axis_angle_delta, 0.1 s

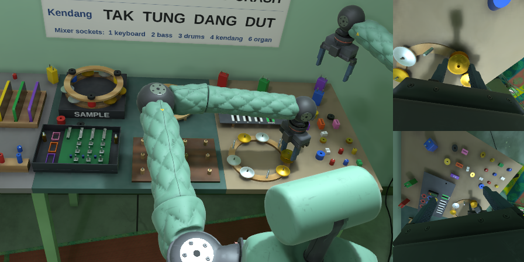R 922 -174 281, 0 0 -100, -68 -73 0, 110. L 715 -60 36, 0 0 -100, -81 -59 0, 47. Base. Camera -487 271 1166, 74 1 -67, 10 -99 10

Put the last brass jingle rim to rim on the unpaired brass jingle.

right position: 0.0 0.0 0.0
left position: 0.0 0.0 -0.4; rotation: -1.00 0.04 0.02 0.1; gripper: 4.3
base: 0.0 0.0 0.0
